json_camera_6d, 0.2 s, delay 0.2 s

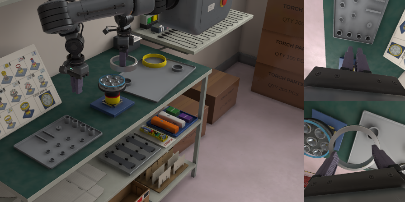R -133 -201 2097, -4 85 52, 5 -52 85, 89. L -308 -47 1815, -5 85 53, -81 -34 48, 12. Base. Camera 1125, 4 -85 -53
{"right": {"position": [-0.133, -0.201, 2.097], "rotation": [-0.998, -0.064, 0.025, 0.055, -0.520, 0.853], "gripper": 0.089}, "left": {"position": [-0.308, -0.047, 1.815], "rotation": [-0.584, 0.403, -0.705, -0.811, -0.341, 0.476], "gripper": 0.012}, "base": [0.000, 0.000, 0.000]}

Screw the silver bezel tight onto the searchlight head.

{"right": {"position": [-0.165, -0.173, 2.015], "rotation": [-0.966, 0.101, -0.238, -0.256, -0.514, 0.819], "gripper": 0.091}, "left": {"position": [-0.308, -0.047, 1.815], "rotation": [-0.584, 0.403, -0.705, -0.811, -0.340, 0.476], "gripper": 0.012}, "base": [0.000, 0.000, 0.000]}
